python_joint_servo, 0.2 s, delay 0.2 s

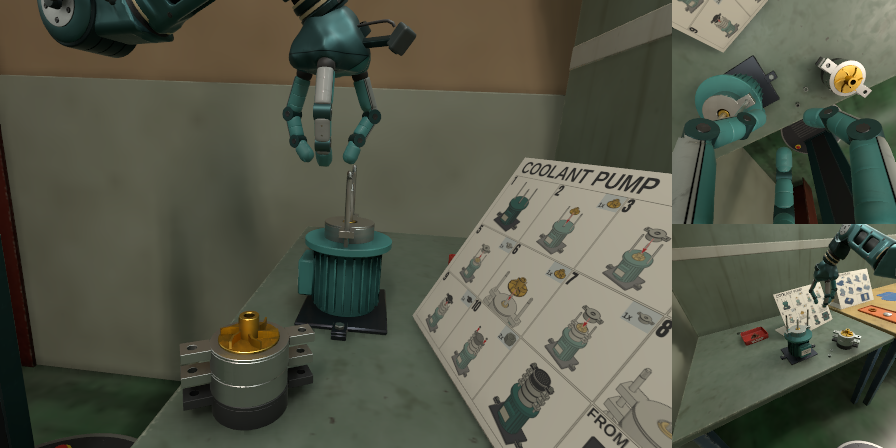R joints 18 27 88 27 -83 141, 562 -104 265, 1 0 -100, -90 -43 -1, 45, tips 0 -30 152, 27 16 152, -28 16 152. Torso joints 834. Base. Camera 580 -582 287, -1 97 -23, 100 2 5
arm.servo_j([0.312, 0.465, 1.529, 0.465, -1.452, 2.456])
arm.gripper.move(0.045)
arm.move_thumb(0.000, -0.030, 0.152)
arm.move_index(0.027, 0.016, 0.152)
arm.move_middle(-0.028, 0.016, 0.152)
torso.move(0.834)
base.move(0.000, 0.000, 0.000)

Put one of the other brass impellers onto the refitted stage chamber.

arm.servo_j([0.481, 0.377, 1.452, 0.353, -1.222, 2.592])
arm.gripper.move(0.028)
arm.move_thumb(0.000, -0.021, 0.150)
arm.move_index(0.017, 0.010, 0.149)
arm.move_middle(-0.017, 0.010, 0.150)
